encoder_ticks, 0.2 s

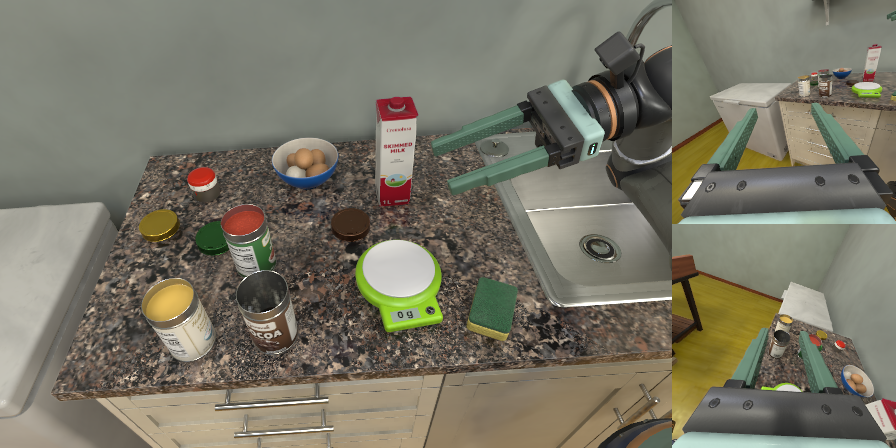R joints 9 74 50 142 -89 76 18, 366 -280 353, 89 35 -30, 41 -89 19, 45. L joints -18 42 55 123 118 -68 136, 371 342 238, 72 -69 -7, -69 -72 -7, 80. Torso joints 353. Camera 381 101 648, 21 -66 -72, -97 -24 -6
2155,2884,2614,3658,1040,2910,2247,45,1848,2525,2675,3453,3393,1273,3597,80,353

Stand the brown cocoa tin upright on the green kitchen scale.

2106,3030,2478,3633,972,2786,2352,45,1849,2525,2675,3452,3393,1273,3596,80,353
